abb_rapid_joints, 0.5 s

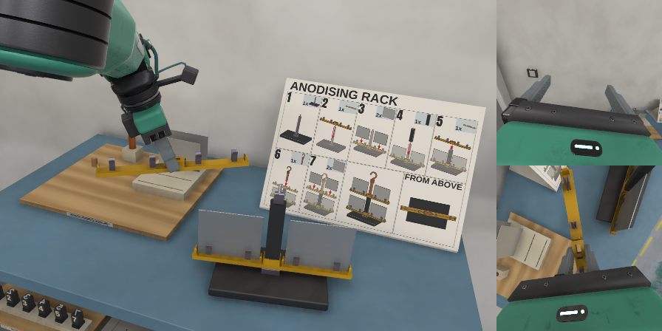R joints 89 105 -110 118 58 -70 -90, 356 -642 167, 14 -33 -93, -93 -37 0, 22. L joints 46 69 34 125 -89 86 19, 385 439 744, 94 -34 -7, -34 -94 -1, 110. Torso joints 727. Base. Camera -335 -818 529, 89 4 -46, 8 -99 7
T_ROB_R: MoveAbsJ [89.0,105.4,-109.7,118.3,57.7,-70.1,-90.1], vmax, fine, tool0;
T_ROB_R: g_MoveTo 21.8;
T_ROB_L: MoveAbsJ [46.0,69.4,34.3,124.6,-88.7,85.7,19.2], vmax, fine, tool0;
T_ROB_L: g_MoveTo 110.0;
Set_torso [726.7];
Set_base [0.0,0.0,0.0];

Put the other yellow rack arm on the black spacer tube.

T_ROB_R: MoveAbsJ [90.9,110.1,-104.6,104.4,64.2,-73.6,-94.2], vmax, fine, tool0;
T_ROB_R: g_MoveTo 0.0;
T_ROB_L: MoveAbsJ [45.9,69.2,34.4,124.7,-88.8,85.9,19.1], vmax, fine, tool0;
